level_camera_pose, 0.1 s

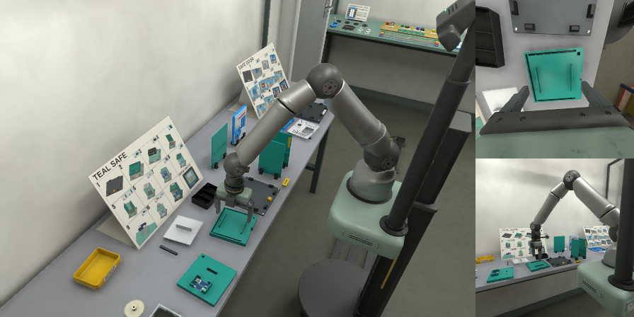R 14 919 874, 0 100 0, 94 0 -35, 106. Camera 989, 2 61 79, 100 -3 0
R503730468500600500594500465106

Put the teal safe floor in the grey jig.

R503732469
